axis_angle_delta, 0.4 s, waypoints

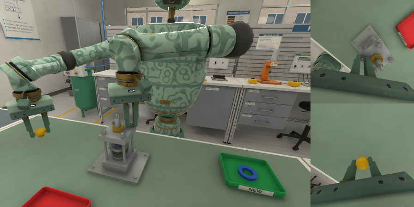R 532 -385 65, 0 -1 -100, 86 -50 0, 34. L 507 -44 139, 0 0 -100, 57 -82 0, 12. Base. Camera 858 111 351, -91 -21 -37, -24 97 2

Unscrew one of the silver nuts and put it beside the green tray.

right position: -0.1 0.0 -3.9; gripper: 0.0
left position: -0.3 -0.3 0.0; rotation: 0.32 0.45 -0.83 0.1; gripper: 2.7
base: 0.0 0.0 0.0
